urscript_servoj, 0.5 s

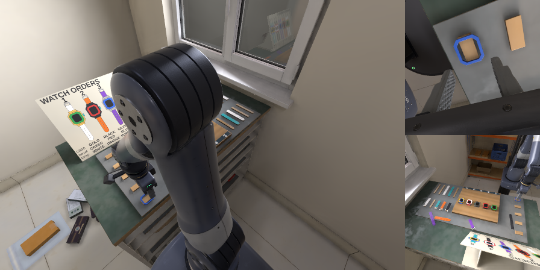R joints -7 18 118 0 44 -83, 355 34 928, 0 -1 -100, 100 0 0, 52. Torso joints 503. Base. Head -43 46. Camera -1 99 1530, 50 -48 -72, -69 -73 0
servoj([-0.1167, 0.3186, 2.0540, -0.0067, 0.7725, -1.4455])
rq_move(134)
set_torso([0.503])
set_base([0.000, 0.000, 0.0000])
set_head([-0.7590, 0.8084])

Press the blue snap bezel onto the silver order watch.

servoj([-0.1632, 0.3189, 2.0643, 0.0065, 0.7630, -1.4424])
set_base([0.000, 0.000, 0.0001])
